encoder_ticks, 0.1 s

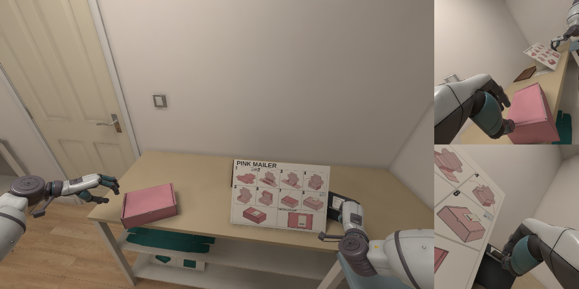R joints 80 78 -119 109 -27 -82 135, 572 -628 896, 55 -48 -68, 52 -44 73, 0, tips 21 48 152, 29 65 154, 6 65 154. L joints 42 48 -20 76 109 -63 -68, 745 381 957, 23 -40 -89, -47 75 -46, 31, tips 21 -32 153, 30 -84 155, 6 -84 155. Torso joints 541. Base. Camera 153 -12 1543, 85 -11 -52, -13 -99 0
2958,2938,698,3291,1736,1115,3579,0,21,48,152,29,65,154,6,65,154,2523,2596,1825,2918,3291,1335,1270,31,21,-32,153,30,-84,155,6,-84,155,541,0,0,2048

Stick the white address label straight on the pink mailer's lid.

2973,2962,716,3311,1744,1133,3551,0,23,59,149,29,56,151,7,60,152,2523,2596,1825,2918,3291,1335,1270,31,22,-32,153,30,-84,155,6,-83,155,541,0,0,2048
